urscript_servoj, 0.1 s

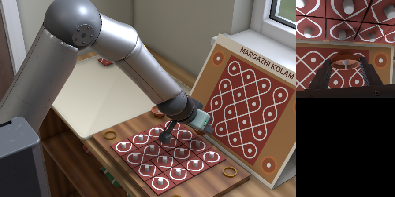R joints 107 28 14 118 -65 -8 -134, 38 -586 91, 16 -64 -75, 97 25 0, 50. Torso joints 459. Camera -678 102 851, 68 -48 -56, -58 -82 0
servoj([1.8639, 0.4810, 0.2467, 2.0518, -1.1295, -0.1356, -2.3371])
rq_move(140)
set_torso([0.459])

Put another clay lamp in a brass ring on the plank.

servoj([2.1100, 0.5042, 0.3636, 2.0374, -1.5189, -0.1617, -2.0949])
rq_move(162)
